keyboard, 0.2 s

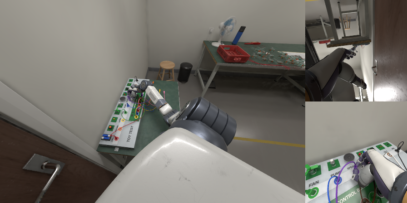R -198 629 593, -42 86 -30, -62 -2 79, 1, tips 17 34 107, 18 56 109, 7 45 63, -10 43 56, -22 42 51. L -194 694 -282, -45 -70 55, -29 -47 -83, 96, tips 15 12 123, 21 -106 124, 4 -106 125, -13 -107 122, -28 -104 102. Base. Head -55 48. Camera 1429, 0 75 66, 100 0 0

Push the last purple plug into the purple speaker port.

R> f5 x1
